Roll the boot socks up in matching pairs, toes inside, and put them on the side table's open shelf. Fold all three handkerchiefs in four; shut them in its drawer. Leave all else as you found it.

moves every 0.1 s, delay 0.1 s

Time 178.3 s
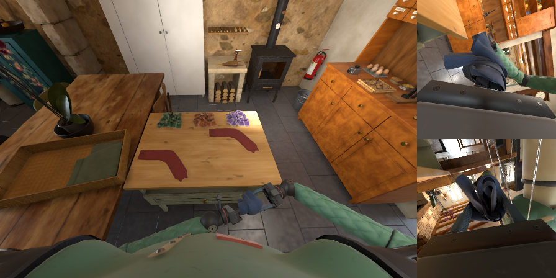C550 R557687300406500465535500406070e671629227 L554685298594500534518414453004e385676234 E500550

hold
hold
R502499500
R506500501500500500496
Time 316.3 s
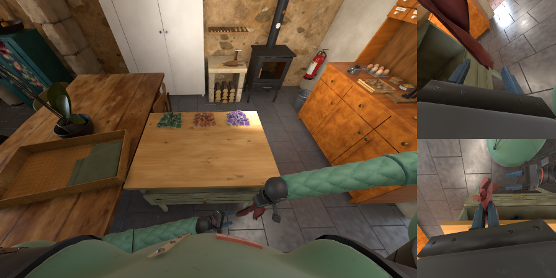C550 R565689297500600500403500477007e678580294 L540754297590538523486574434069e384674251 E500550

L500508498492496501500
L500503499496498501500
hold
hold
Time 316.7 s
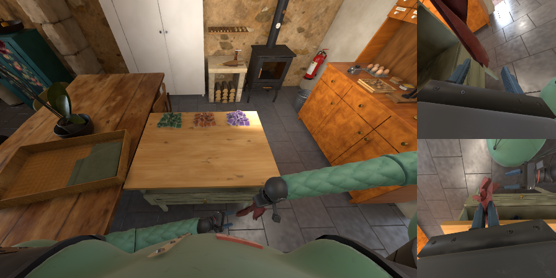C550 R565689297500600500403500477007e678580294 L540756296588541523488568428069e385674252 E500550

L499499500
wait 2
L501499500500500500503
L502500501500500500509
L505502503501499499500
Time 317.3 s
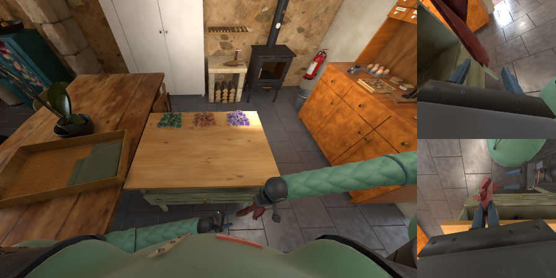C550 R565689297500600500403500477007e678580294 L540756297588541523487568428069e385674253 E500550

L507503504501499499514
L509503504500499500500
L510504506500498500503
L511505506500498500500
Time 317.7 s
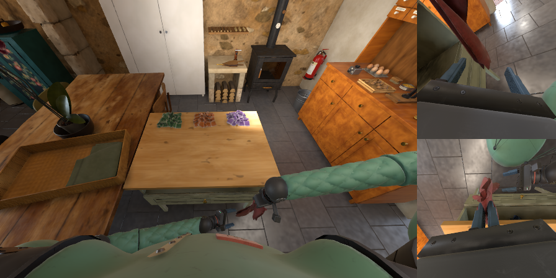C550 R565689297500600500403500477007e678580294 L543758298588540525489568428087e389676252 E500550

L512505506500498500500
L511505506499497500500
L512504504499497499500
L511505505499497499500
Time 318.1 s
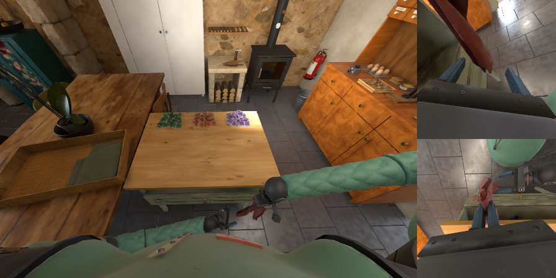C550 R565689297500600500403500477007e677580294 L548761301587540527491568427090e395679250 E500550

L512505505498496499500
L512505504498496499500
L512505504498496500500
L511503504498496500500
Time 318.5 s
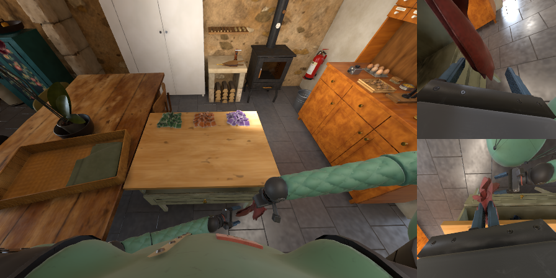C550 R565689297500600500403500477007e677580294 L553763303586540531496566425090e403682246 E500550

L508503504498497499500
L506502502499498499500
L503501501
L501499500500499500500
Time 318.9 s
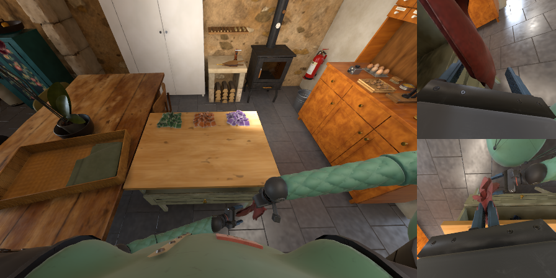C550 R565689297500600500403500477007e677580294 L558765305585540534500564423090e409683243 E500550

hold
hold
hold
L500499500500500500480
hold
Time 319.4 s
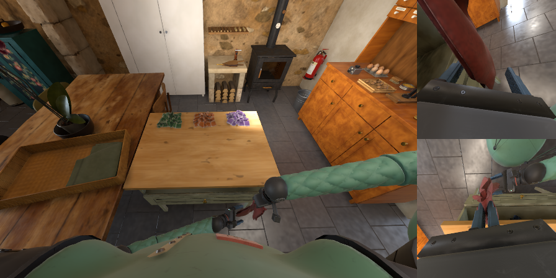C550 R565689297500600500403500477007e677580294 L558765305585540534501564423090e409684243 E500550

hold
hold
hold
hold
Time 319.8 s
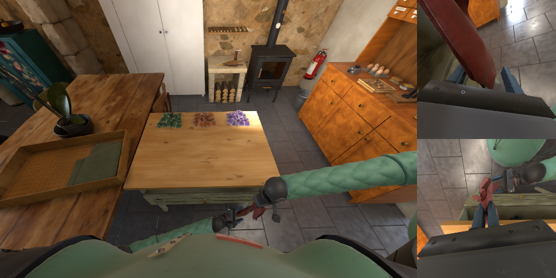C550 R565689297500600500403500477007e677580294 L558765306585540534500564423070e409684243 E500550

L499499499500500500480
hold
hold
hold
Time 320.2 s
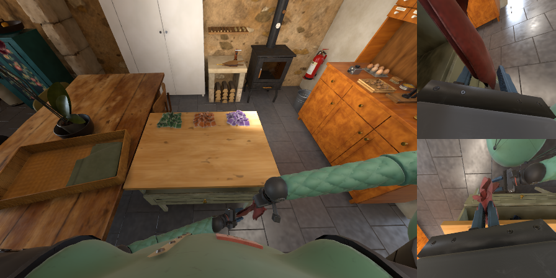C550 R565689297500600500403500477007e677580294 L558765305585540534500564423050e409684243 E500550

L499498499500500500482
hold
L500499500
L500499500
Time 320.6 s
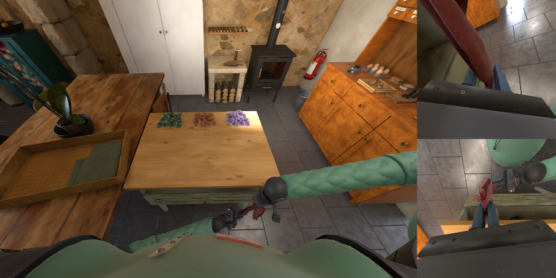C550 R565689297500600500403500477007e677580294 L558765305585540534500564423032e409683243 E500550

L499499500500500500486
L499499499
hold
hold
L500498500501500500491
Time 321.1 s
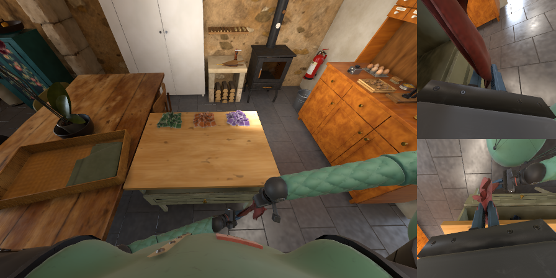C550 R565689297500600500403500477007e677580294 L558765305585541534500564423018e409683243 E500550

hold
L499499499
L499499499
L499499499500500500491
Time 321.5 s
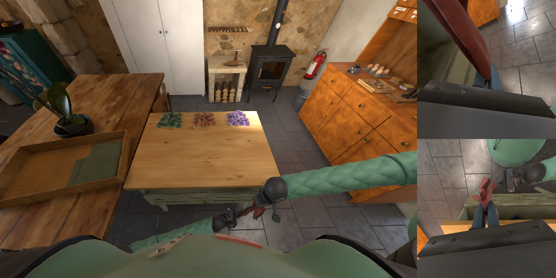C550 R565689297500600500403500477007e677580294 L558765305585540534500564423008e409684243 E500550

hold
hold
hold
hold
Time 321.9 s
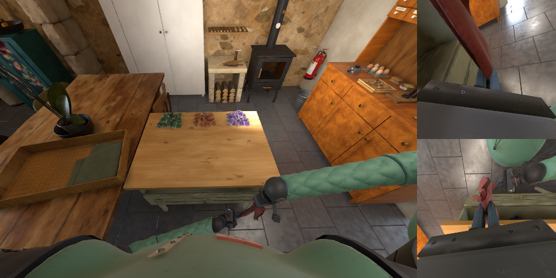C550 R565689297500600500403500477007e677580294 L558765305585541534500564423004e409684243 E500550

hold
hold
hold
hold
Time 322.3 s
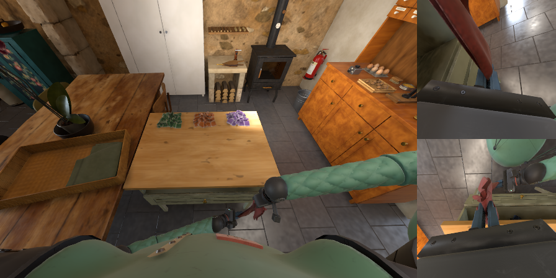C550 R565689297500600500403500477007e677580294 L558765305585541534500564423004e409684243 E500550

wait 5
R497498501 L500497500500500499500
R495497504 L500496499
R491494510 L500493499500500499500
R487492514 L500491499500500499500
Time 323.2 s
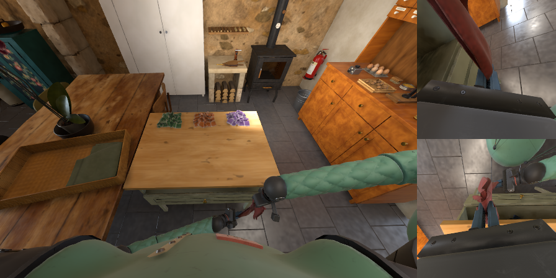C550 R564689298500600500403500477007e676580295 L558765306585540534501564423004e409683243 E500550

R484491517 L500489499500500498500
R482491520 L500487498501500498500
R481490521 L500485498501500497500
R482490519 L500483498501500497500
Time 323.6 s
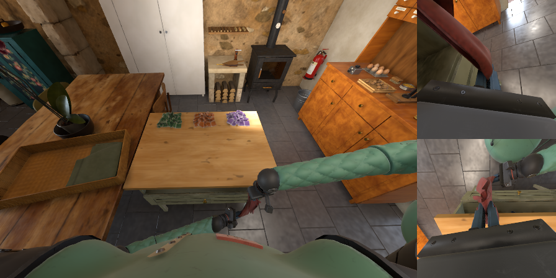C550 R557685307500600500403500477007e670580305 L558760305586538534502565424004e407683241 E500550

R483490519 L500479497501500497500
R484491518 L501476496501500496500
R484491517 L501472496501500495500
R486492515 L501470496501500495500
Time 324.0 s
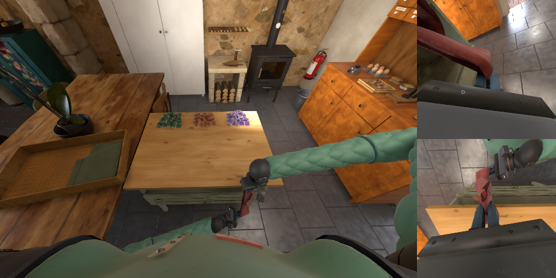C550 R550682316500600500403500477007e665579313 L559751304588533535505566425004e404682239 E500550

R489494511 L500469496502500495500
R491495509e493496510 L500468496502500495500
R494496506501499500500e495495508 L499468497502500495500
R495497504 L499467496502500495500
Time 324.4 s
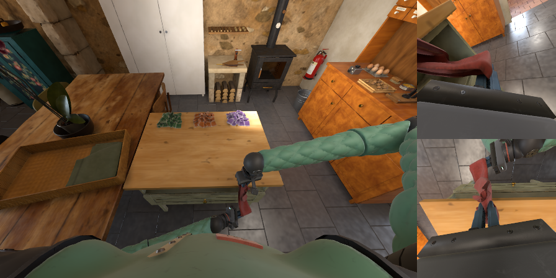C550 R546680320500600500403500477007e662578317 L559740302590527535509567426004e401682237 E500550

R497498501 L498468495501500495500
R498497501 L498468495501500495500
L498469496502500495500
R498498500 L498469495502500495500
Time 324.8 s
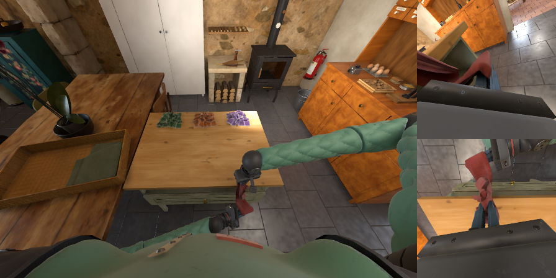C550 R545679322500600500403500477007e661577318 L559724301591520536514567427004e396680235 E500550

L497468495502500495500
L496468495502500495500
L496468495502500495500
L496468495501500495500
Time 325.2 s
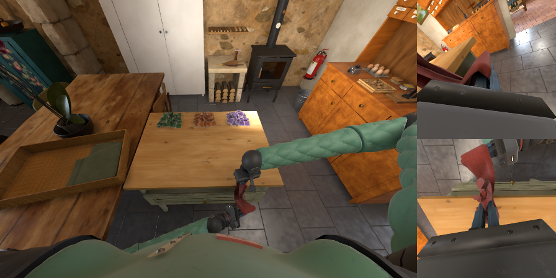C550 R545679322500600500403500477007e661577319 L557711299593513536518568429004e392679232 E500550

L495469495501500496500
L495469495502500496500
L495469494502501495500
L495469494502501495500
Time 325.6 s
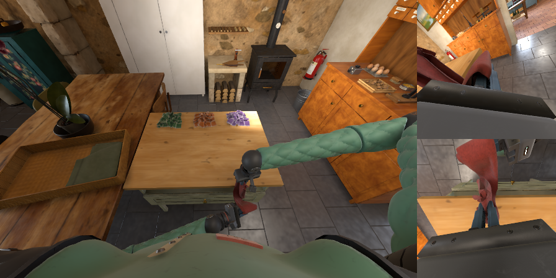C550 R545679322500600500403500477007e661577319 L556698297593507536522568430004e388677231 E500550

L494472495502500496500
L495476496501500496500
L496483497
L498489498501500498500
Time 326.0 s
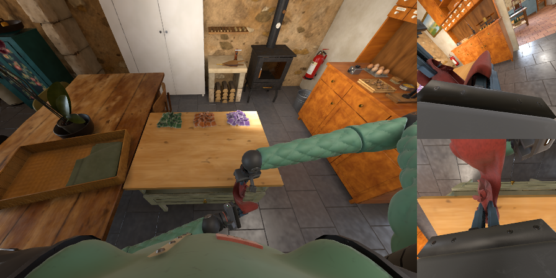C550 R545679322500600500403500477007e661577319 L554688296594501535525568431004e386676230 E500550

L499494498
hold
hold
hold
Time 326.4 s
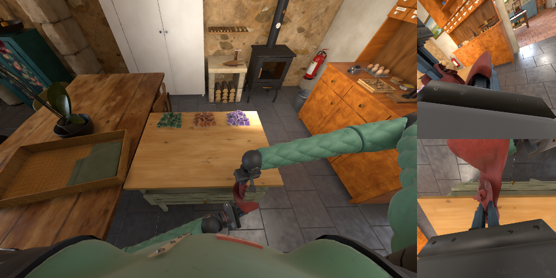C550 R545679322500600500403500477007e661577319 L554686295594500535526568432004e385676230 E500550

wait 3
R499498499500500500519
R500497499
R501494500500500500539
R503489500
R506485500500501500520
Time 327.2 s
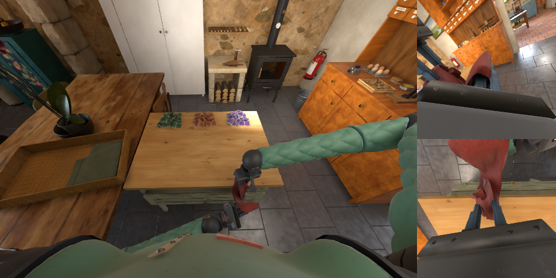C550 R546677322500600500403500477045e662576317 L554686295594500535526568432004e385676230 E500550

R510485500500503500500
R516486499500504500500
R521488499500506500500
R526490499500508499500
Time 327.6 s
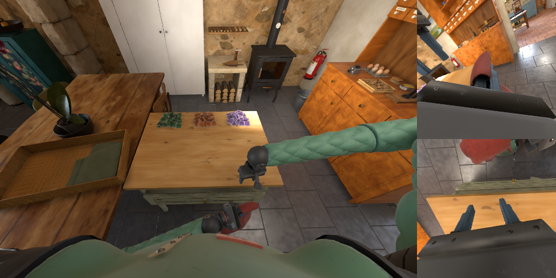C550 R552671322500600500402500482056e669571310 L554686295594500535526568432004e385676230 E500550

R529494499500509499500
R531497498500510500503
R532498498500510500500
R532498498500510500500
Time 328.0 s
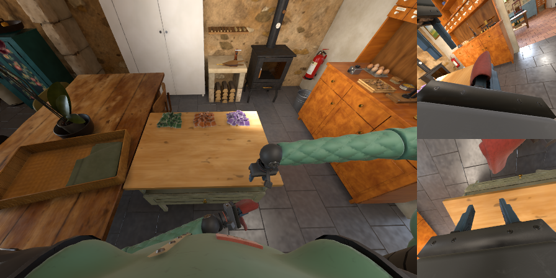C550 R565670322500600500400500496056e679568294 L554686295594500535526568432004e385676230 E500550

R531498498500510500500e518489466
R531498498500510499500
R528497499500509499500
R522497499500507500500
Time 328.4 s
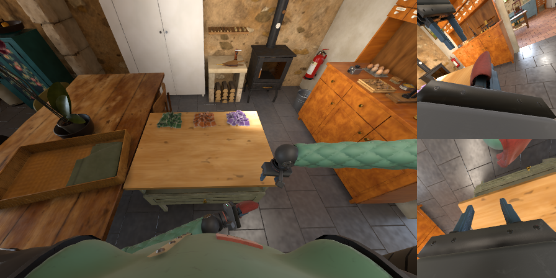C550 R578669322500600500401500510059e686564280 L553686295594500535526568432004e385676230 E500550

R515498499500505500500
R508499499
R503499499500501500500
hold
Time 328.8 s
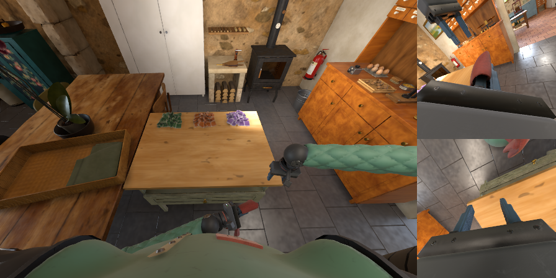C550 R584669322500600500401500516059e688563275 L553686296594500535526568432004e385676230 E500550

hold
hold
hold
hold
